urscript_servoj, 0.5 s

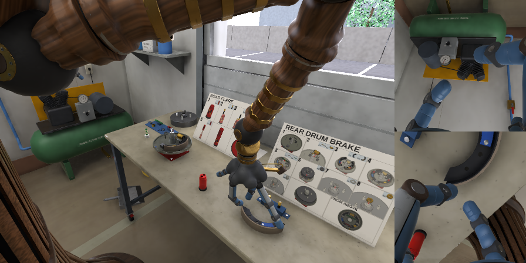R joints 48 110 -147 120 70 -31 -96, 535 -376 94, 9 -2 -100, -98 17 -9, 18, tips 0 -19 179, 146 0 157, 0 19 179, -143 0 160. L joints -59 -62 113 120 47 -105 18, 299 847 378, 17 47 -87, -73 -53 -43, 51, tips 0 38 169, 146 0 157, 0 -33 163, -146 0 157. Torso joints 452. Base. Camera 39 -654 653, 61 64 -47, 73 -69 0
servoj([0.8420, 1.9223, -2.5609, 2.0876, 1.2263, -0.5357, -1.6749]) # right
rq_move(231) # right
set_thumb([0.000, -0.019, 0.179]) # right
set_index([0.146, 0.000, 0.157]) # right
set_middle([0.000, 0.019, 0.179]) # right
set_ring([-0.143, 0.000, 0.160]) # right
servoj([-1.0358, -1.0760, 1.9757, 2.1030, 0.8263, -1.8262, 0.3100]) # left
rq_move(189) # left
set_thumb([0.000, 0.038, 0.169]) # left
set_index([0.146, 0.000, 0.157]) # left
set_middle([0.000, -0.033, 0.163]) # left
set_ring([-0.146, 0.000, 0.157]) # left
set_torso([0.452])
set_base([0.000, 0.000, 0.0000])

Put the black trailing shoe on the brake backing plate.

servoj([0.9185, 1.8318, -2.5292, 1.9653, 1.4594, -0.5915, -2.0923]) # right
rq_move(232) # right
set_index([0.147, 0.000, 0.157]) # right
set_ring([-0.147, 0.000, 0.156]) # right
servoj([-1.0358, -1.0756, 1.9750, 2.1005, 0.8260, -1.8248, 0.3085]) # left
rq_move(199) # left
set_thumb([0.000, 0.031, 0.162]) # left
set_index([0.146, 0.000, 0.158]) # left
set_middle([0.000, -0.031, 0.163]) # left
set_base([0.000, 0.000, 0.0005])
